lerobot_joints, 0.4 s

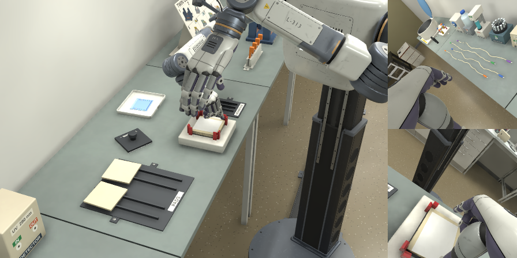R joints -40 49 21 119 87 -95 -100, 198 -361 102, -6 -2 -100, -36 93 1, 71, tips 15 -11 123, 16 102 125, 5 47 91, -11 47 96, -24 53 101. L joints 99 10 -69 78 60 -98 60, 625 -14 517, 0 0 -100, -100 0 0, 96, tips 15 12 123, 21 -106 124, 4 -106 125, -13 -107 122, -28 -104 102. Torso joints 857. Base. Camera 1282 550 1051, -60 -54 -58, -66 75 -2
{"right_j1.pos": -39.7, "right_j2.pos": 49.3, "right_j3.pos": 20.8, "right_j4.pos": 119.1, "right_j5.pos": 86.8, "right_j6.pos": -95.3, "right_j7.pos": -100.2, "right_grip.pos": 74, "right_thumb_x.pos": 15.1, "right_thumb_y.pos": -11.4, "right_thumb_z.pos": 123.2, "right_index_x.pos": 16.3, "right_index_y.pos": 102.0, "right_index_z.pos": 125.0, "right_middle_x.pos": 5.4, "right_middle_y.pos": 47.2, "right_middle_z.pos": 90.5, "right_ring_x.pos": -11.3, "right_ring_y.pos": 46.5, "right_ring_z.pos": 95.8, "right_little_x.pos": -24.3, "right_little_y.pos": 52.7, "right_little_z.pos": 101.3, "left_j1.pos": 99.4, "left_j2.pos": 10.3, "left_j3.pos": -68.8, "left_j4.pos": 77.6, "left_j5.pos": 59.9, "left_j6.pos": -98.0, "left_j7.pos": 60.0, "left_grip.pos": 100, "left_thumb_x.pos": 15.1, "left_thumb_y.pos": 12.0, "left_thumb_z.pos": 123.1, "left_index_x.pos": 21.1, "left_index_y.pos": -105.7, "left_index_z.pos": 124.2, "left_middle_x.pos": 4.0, "left_middle_y.pos": -106.2, "left_middle_z.pos": 125.3, "left_ring_x.pos": -12.5, "left_ring_y.pos": -106.9, "left_ring_z.pos": 121.5, "left_little_x.pos": -28.1, "left_little_y.pos": -104.4, "left_little_z.pos": 102.2, "t1.pos": 856.6, "forward.pos": 0.0, "left.pos": 0.0, "turn_left.pos": 0.0}

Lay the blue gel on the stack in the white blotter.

{"right_j1.pos": -39.7, "right_j2.pos": 49.3, "right_j3.pos": 20.8, "right_j4.pos": 119.2, "right_j5.pos": 86.7, "right_j6.pos": -95.3, "right_j7.pos": -100.2, "right_grip.pos": 71, "right_thumb_x.pos": 15.0, "right_thumb_y.pos": -7.9, "right_thumb_z.pos": 123.6, "right_index_x.pos": 15.2, "right_index_y.pos": 101.9, "right_index_z.pos": 124.2, "right_middle_x.pos": 5.9, "right_middle_y.pos": 43.5, "right_middle_z.pos": 74.0, "right_ring_x.pos": -9.7, "right_ring_y.pos": 40.2, "right_ring_z.pos": 66.9, "right_little_x.pos": -21.0, "right_little_y.pos": 38.4, "right_little_z.pos": 61.1, "left_j1.pos": 99.4, "left_j2.pos": 10.4, "left_j3.pos": -68.8, "left_j4.pos": 77.6, "left_j5.pos": 59.9, "left_j6.pos": -98.0, "left_j7.pos": 60.0, "left_grip.pos": 100, "left_thumb_x.pos": 15.1, "left_thumb_y.pos": 12.0, "left_thumb_z.pos": 123.1, "left_index_x.pos": 21.1, "left_index_y.pos": -105.7, "left_index_z.pos": 124.2, "left_middle_x.pos": 4.0, "left_middle_y.pos": -106.2, "left_middle_z.pos": 125.3, "left_ring_x.pos": -12.5, "left_ring_y.pos": -106.9, "left_ring_z.pos": 121.5, "left_little_x.pos": -28.1, "left_little_y.pos": -104.4, "left_little_z.pos": 102.2, "t1.pos": 856.6, "forward.pos": 0.0, "left.pos": 0.0, "turn_left.pos": 0.0}
